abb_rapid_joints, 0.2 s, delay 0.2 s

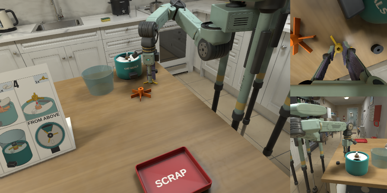R joints 72 110 -76 138 -67 85 78, 530 6 29, 0 -1 -100, -19 -98 1, 22. Torso joints 597. Base. Camera 536 840 481, 3 -83 -56, -100 1 -7
MoveAbsJ [72.4,109.6,-75.6,138.0,-66.6,85.1,78.0], vmax, fine, tool0;
g_MoveTo 22.2;
Set_torso [596.7];
Set_base [0.0,0.0,0.0];

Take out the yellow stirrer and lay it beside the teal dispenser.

MoveAbsJ [72.7,109.2,-75.5,138.0,-66.4,85.1,77.7], vmax, fine, tool0;
g_MoveTo 37.4;
Set_base [0.0,0.1,0.0];
